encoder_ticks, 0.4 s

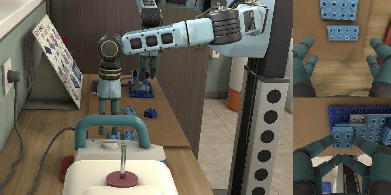R joints 96 9 -101 100 -86 80 3, 374 45 88, -1 -2 -100, -5 -100 2, 25, tips 19 -19 130, 19 21 131, -19 5 125, -19 -5 125. L joints 94 60 -108 70 -83 76 98, 533 443 57, 0 0 -100, 1 100 0, 94, tips 19 54 131, 19 -56 131, -19 -55 131, -19 56 131. Torso joints 657. Base. Camera 583 1559 506, -13 -94 -31, -99 12 6
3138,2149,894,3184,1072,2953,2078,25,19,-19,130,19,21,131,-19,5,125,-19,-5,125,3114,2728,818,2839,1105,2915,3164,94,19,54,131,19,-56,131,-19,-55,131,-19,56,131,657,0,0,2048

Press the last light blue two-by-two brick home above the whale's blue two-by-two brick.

3130,2142,885,3177,1070,2952,2078,10,18,6,118,19,-20,106,-19,-16,112,-19,15,112,3114,2728,818,2839,1105,2916,3164,62,19,35,118,19,-38,122,-19,-38,121,-19,39,122,657,0,0,2048
